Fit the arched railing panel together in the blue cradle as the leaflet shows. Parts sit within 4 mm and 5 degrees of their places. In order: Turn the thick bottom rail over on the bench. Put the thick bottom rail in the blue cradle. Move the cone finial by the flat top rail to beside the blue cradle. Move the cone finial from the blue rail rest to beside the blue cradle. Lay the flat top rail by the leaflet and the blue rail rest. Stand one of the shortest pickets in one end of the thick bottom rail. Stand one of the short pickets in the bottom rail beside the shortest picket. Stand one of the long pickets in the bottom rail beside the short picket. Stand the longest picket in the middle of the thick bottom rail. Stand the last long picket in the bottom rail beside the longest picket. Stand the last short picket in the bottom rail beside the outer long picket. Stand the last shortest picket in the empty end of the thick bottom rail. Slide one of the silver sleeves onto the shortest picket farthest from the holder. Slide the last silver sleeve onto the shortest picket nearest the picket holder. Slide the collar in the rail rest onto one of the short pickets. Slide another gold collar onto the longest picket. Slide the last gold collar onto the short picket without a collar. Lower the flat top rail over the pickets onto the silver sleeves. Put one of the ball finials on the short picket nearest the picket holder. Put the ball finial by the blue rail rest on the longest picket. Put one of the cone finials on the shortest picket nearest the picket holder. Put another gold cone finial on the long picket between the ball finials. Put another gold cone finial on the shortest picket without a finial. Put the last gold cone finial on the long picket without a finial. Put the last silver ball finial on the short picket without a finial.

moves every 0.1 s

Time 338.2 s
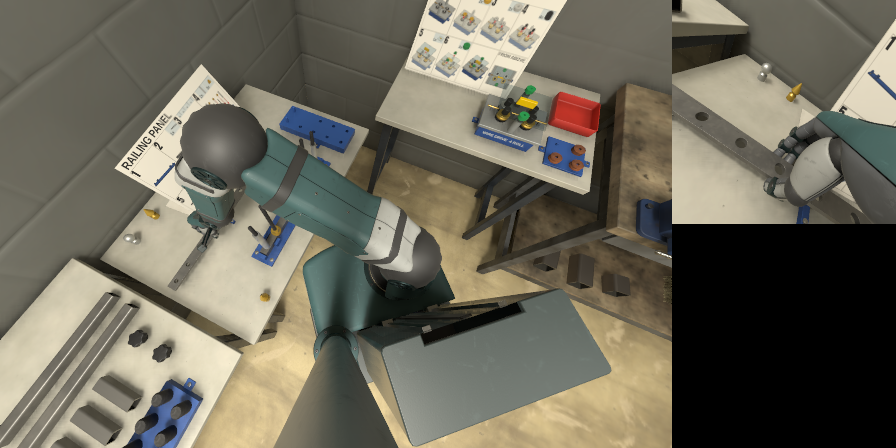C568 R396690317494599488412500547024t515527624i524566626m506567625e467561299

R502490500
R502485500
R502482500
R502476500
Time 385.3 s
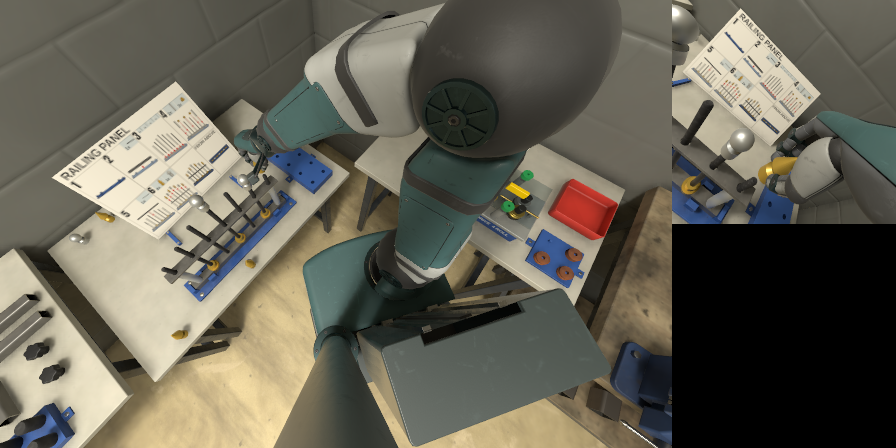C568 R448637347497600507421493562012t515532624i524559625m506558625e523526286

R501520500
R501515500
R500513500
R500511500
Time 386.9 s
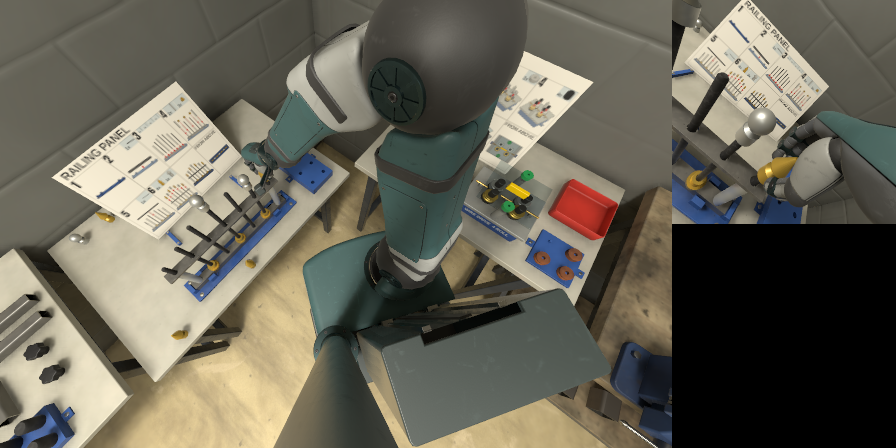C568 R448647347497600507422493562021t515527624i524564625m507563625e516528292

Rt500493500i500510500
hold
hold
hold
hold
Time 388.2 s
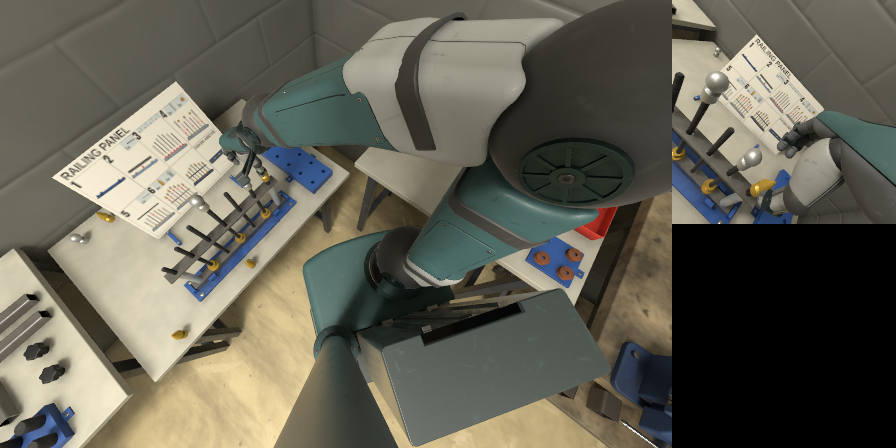C568 R447621334500600505416497554055t515512624i524582625m507582625e535525277

R494472458494492496500
R495484454493493495500
R497500451493492494500
R499513448494491494500
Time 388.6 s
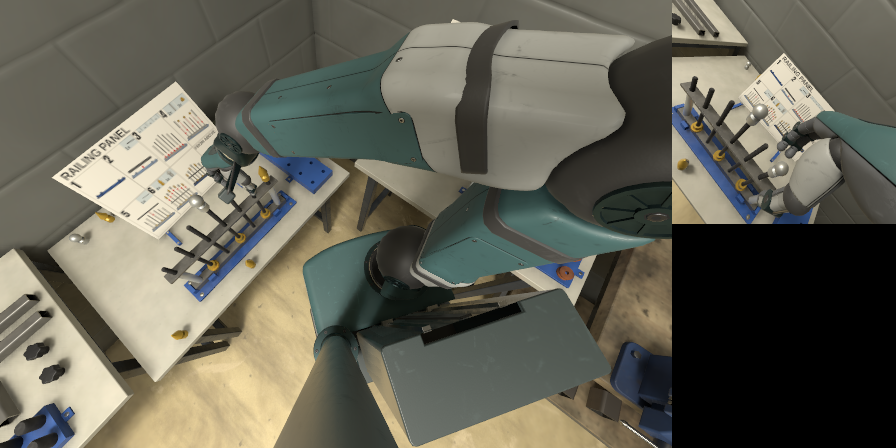C568 R447616316507600497410508544055t515512624i524582625m507582625e542526273

R499524449495490494500
R498531451496489495500
R495539457497490496500
R492544462498491498500
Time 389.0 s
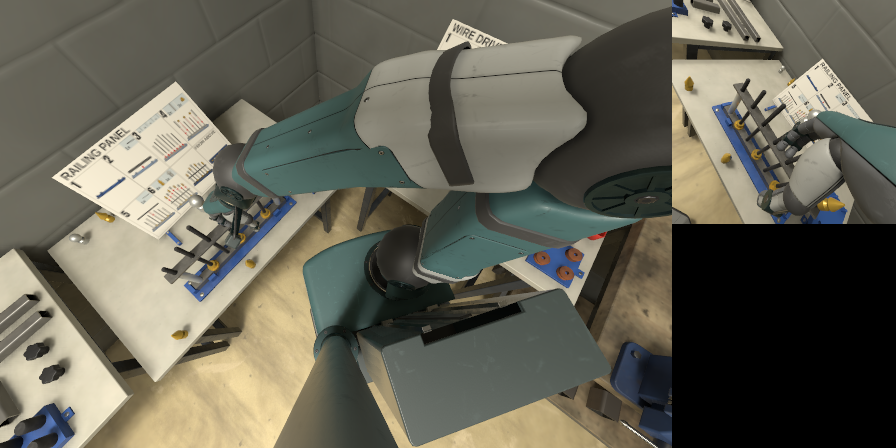C568 R446627301514599494406515531055t515512624i524582625m507582625e540525276

R489549470499492500500
R486551477500493502500
R484553485501494503500
R483554490501496505500
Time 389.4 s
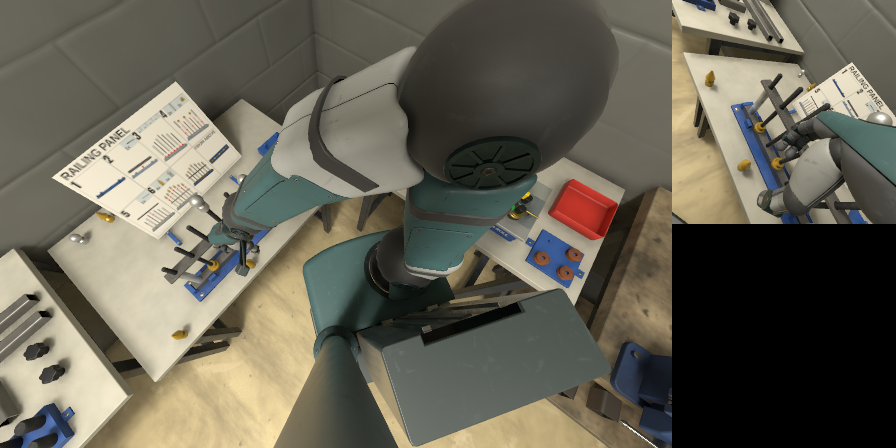C568 R440650292513599496403513521055t515512624i524582625m507582625e521526280

R483554495501497506500
R483553499502498507500
R482552502502498507500
R483549504502499507500
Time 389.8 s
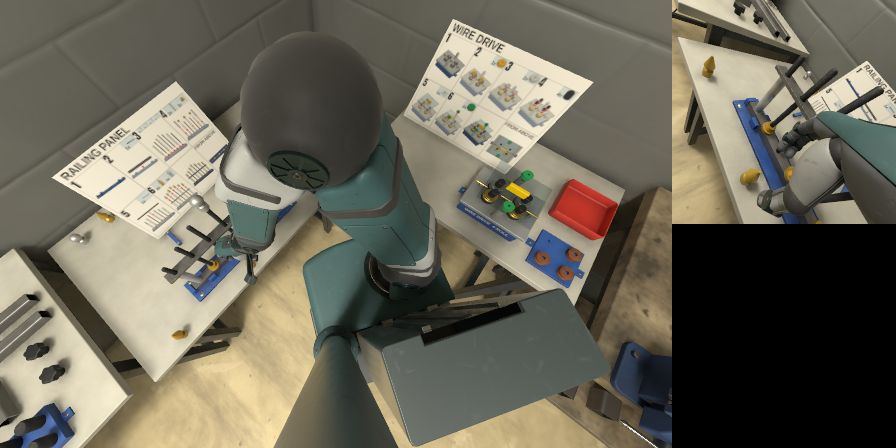C568 R434668291505600498402506518055t515512624i524582625m507582625e496534285

R488540504502499505500
R493529503501500504500
R497516501
hold
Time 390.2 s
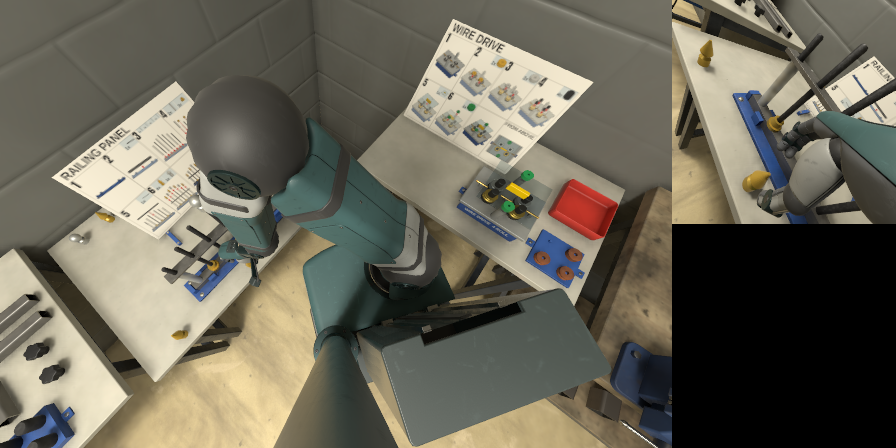C568 R430681293500600500402500518055t515512624i524582625m507582625e481543287

hold
hold
R501508501t500506500i500495500m500495500
R501516501
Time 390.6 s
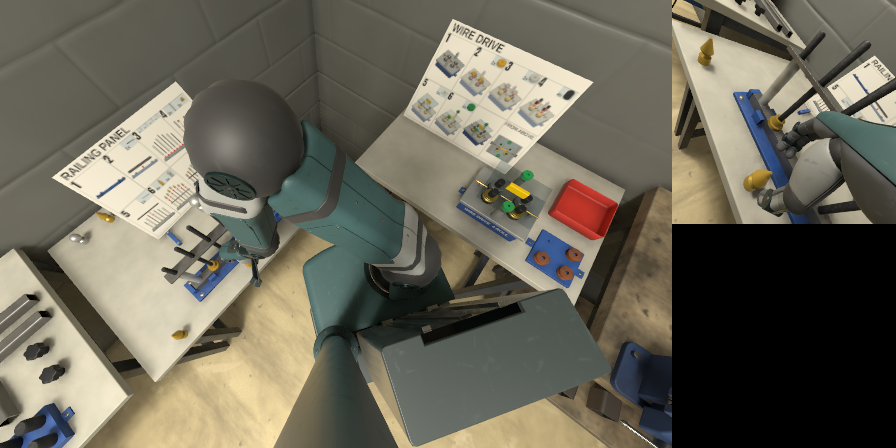C568 R430683293500600500402500518051t515514624i524580625m507580625e480544288

R500525501i500495500m500495500
R500528500t500504500i500495500m500495500
R500526500t500503500m500495500
R500520500t500503500i500496500m500495500
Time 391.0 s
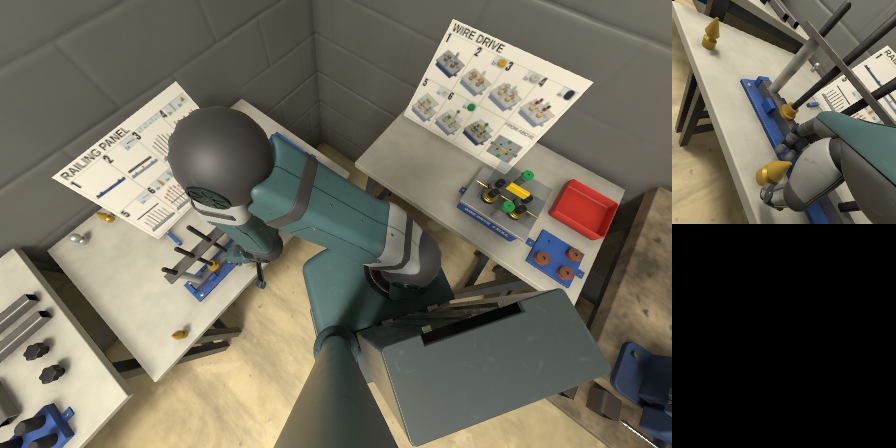C568 R430693293500600500402500518040t515519624i524574625m507574625e471552289

R501511500t500503500i500496500m500495500
Rt500503500i500496500m500495500
Rt500504500i500496500m500495500
Ri500496500m500495500
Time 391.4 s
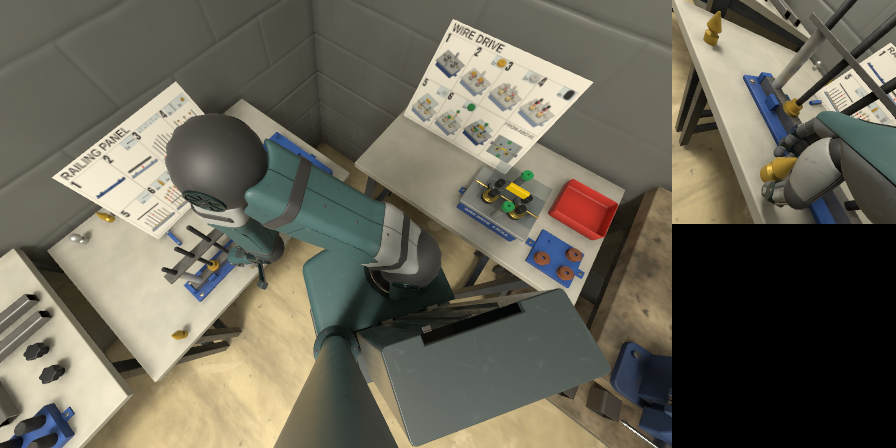C568 R430695293500600500402500518032t515522624i524570625m507568625e469555290

Rt500504500i500496500m500495500
Rt500504500i500496500m500495500
Rt500504500i500496500m500495500
Rt500504500i500496500m500495500
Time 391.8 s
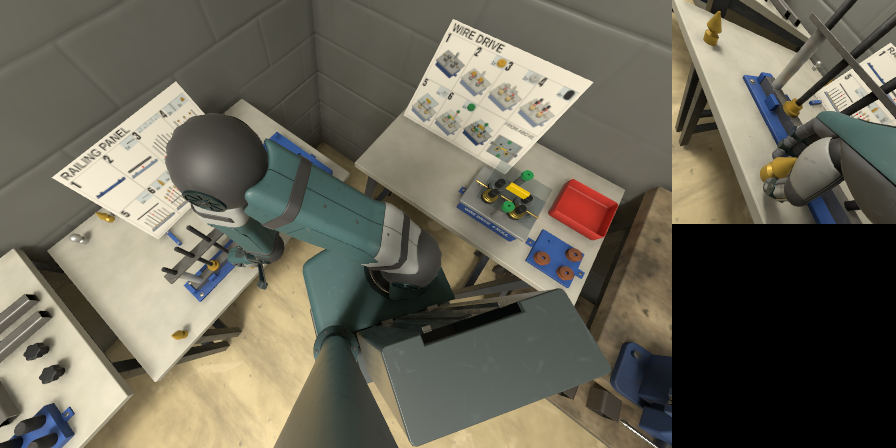C568 R430695293500600500402500518021t515527624i524564625m507562626e469555290

Rt500504500i500496500m500495500
Rt500504500i500496500m499500500
Rt500504500i500496500
Rt500499500i500496500
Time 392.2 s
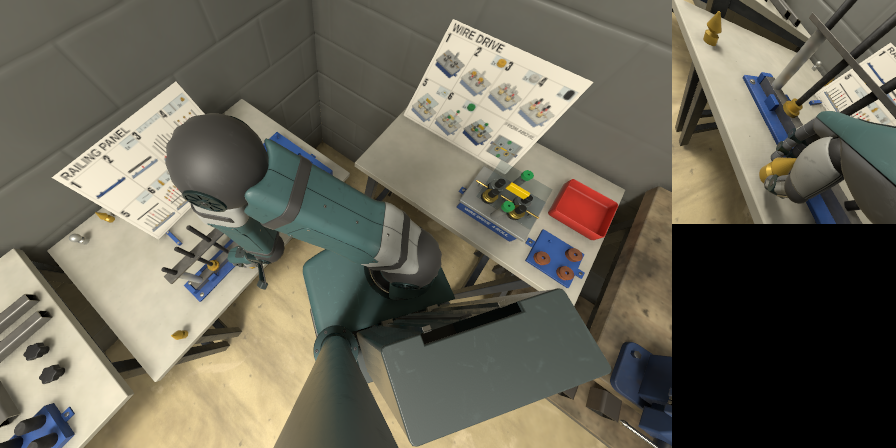C568 R430695293500600500402500518016t515530624i524560625m506561626e469555290

R500498500t500502500i499500500m500498500
R500490500t500506498i499498499m500496498
R500479500t501509498m500495498
R501466500i499496499m500495498
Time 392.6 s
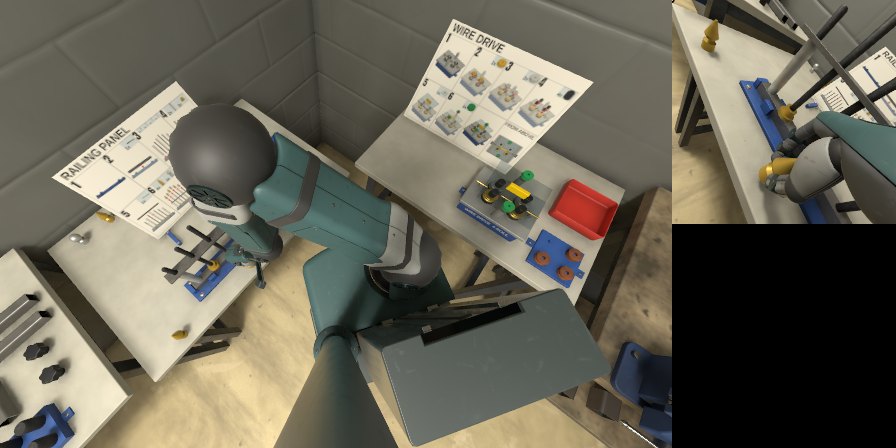C568 R430689293500600500402500518013t515531624i524560625m506559625e472551289

R502456500
R503449501500500501500t500508498m500495498
R504446501500501501500t500509498i499495498m500494498
R505445501500501501500
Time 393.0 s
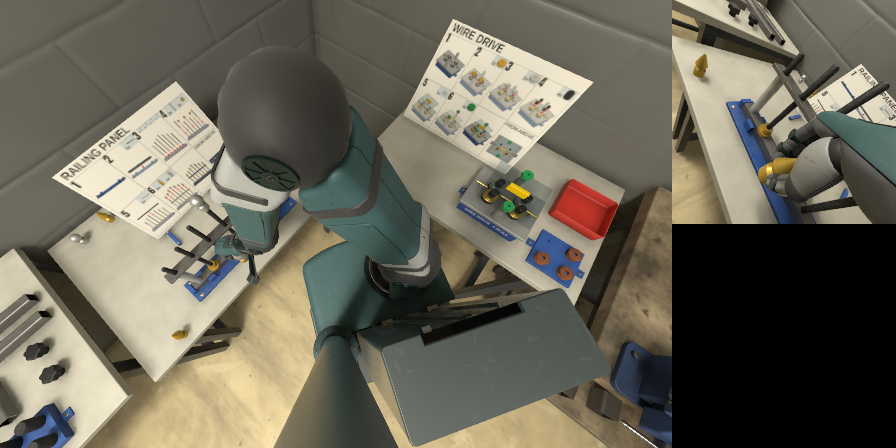C568 R431669293498600500402498519012t515532624i523559625m506559625e490537286

R505444502500501501500
R507445503500501501500
R507445505500502501500
R508446507500503502500
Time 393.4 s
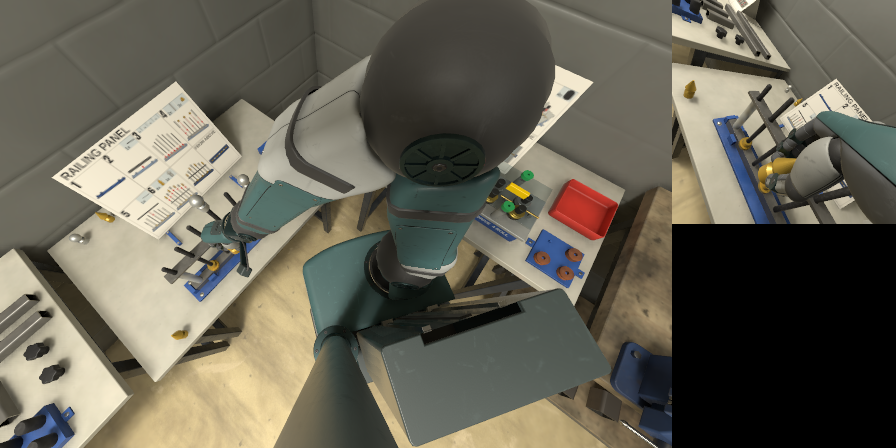C568 R434646294496600500402496521012t515532624i523559625m506559626e516527281

R509446511500504502500
R510449517501505501500
R509453525501507501500
R507462536501509501500
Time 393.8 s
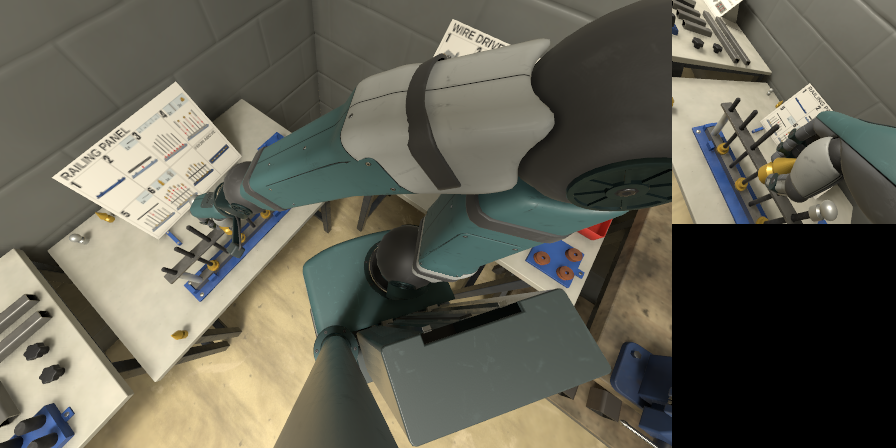C568 R437626302494600501404494529012t515532624i523559625m506559626e537525277

R505470544501511500500
R494480546502509499500
R484488543503506499500
R478496536503503499500
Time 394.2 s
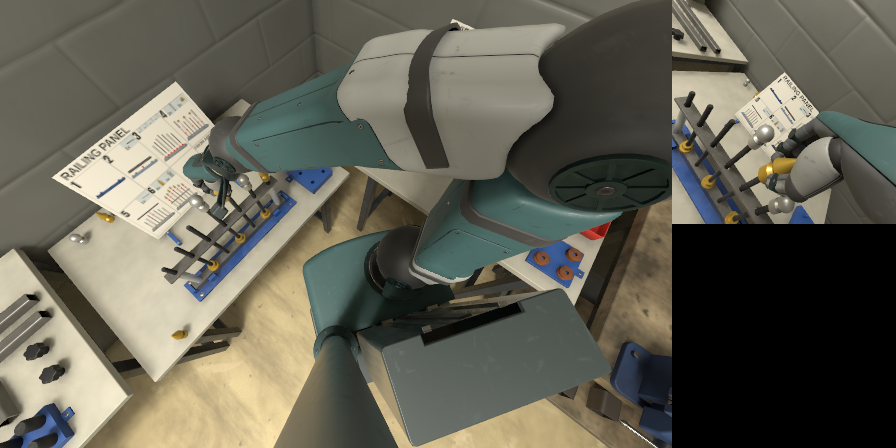C568 R434619318495600504408494539012t515532624i523559625m506559626e537525276

R480499528
R488500517502500500500
hold
hold
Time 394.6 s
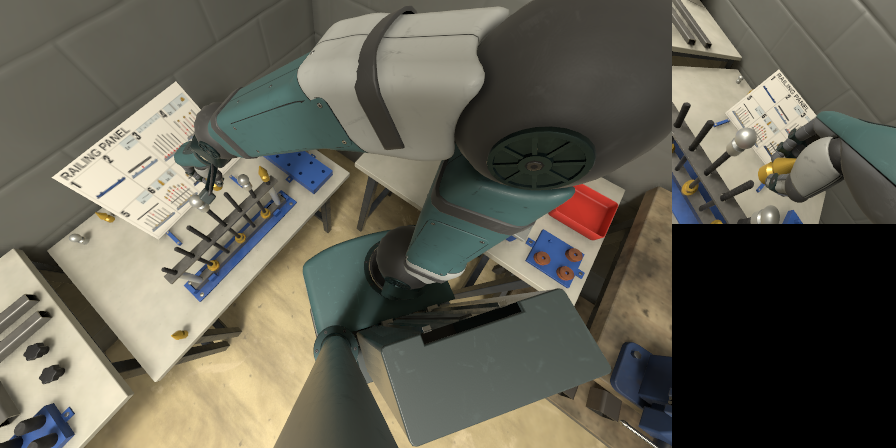C568 R430619324495600506408493539012t515532624i523559625m506559626e529525280

hold
hold
hold
R500510500501498499500
R501520500502496498500
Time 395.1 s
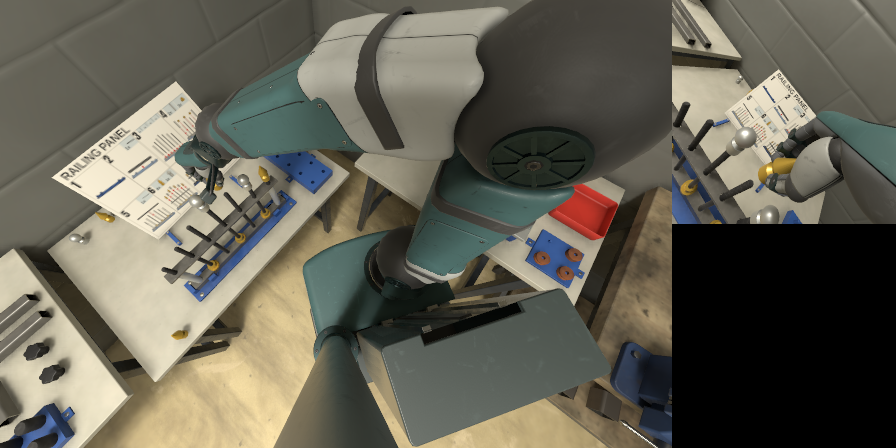C568 R430620324495600507408493538012t515532624i523559625m506559626e529525280

R500524500502496498500
R500521500502498499500
R500516499501499500500
R501513500
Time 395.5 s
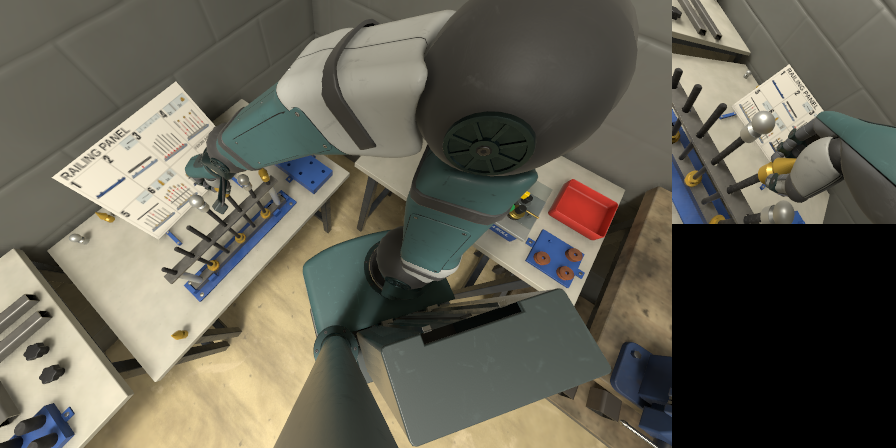C568 R430629324497600509406494534012t515532624i523559625m506559626e524525282

R500510500
R499509500
R499506500i500496499
R500502500
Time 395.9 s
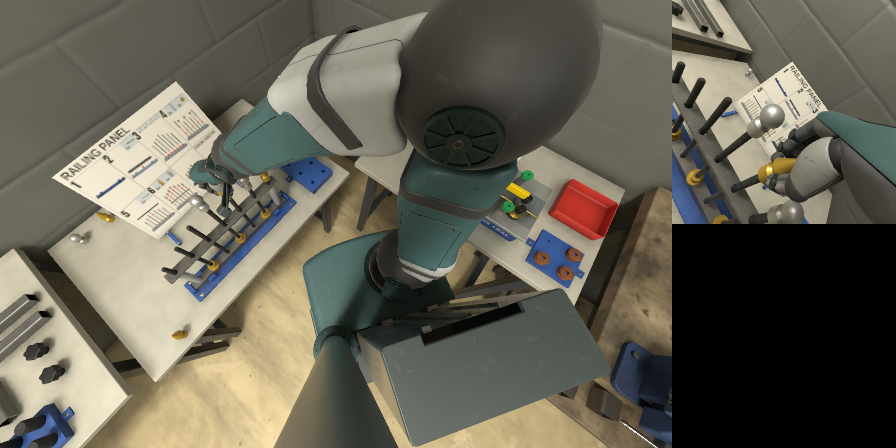C568 R430633324497600509406494534012t515532624i523559625m506559626e521526284

hold
hold
R500500500t500505499i500498500m500497499
Rt500499500i499500500m500499500
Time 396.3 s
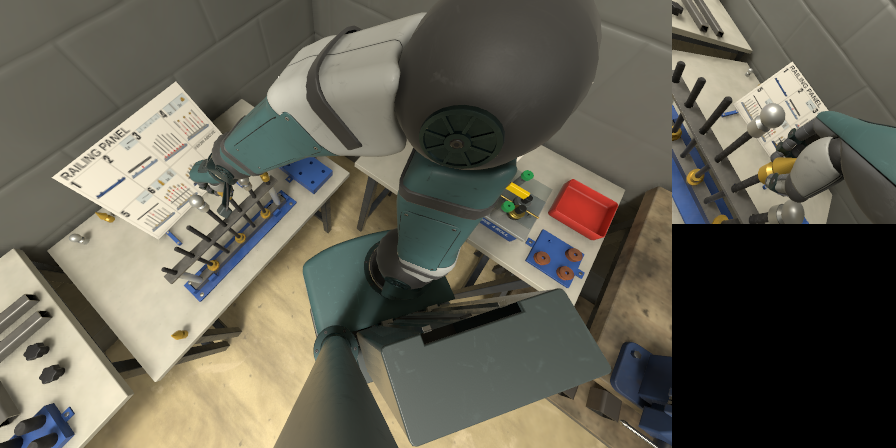C568 R430633324497600509406494534012t515532624i524560625m506559626e521526284

Rt500498500i500502500m500502500
Rt500496500i500504500m500504500
Rt500490500i500511500m500513499
Rt500486500i500515500m500517499
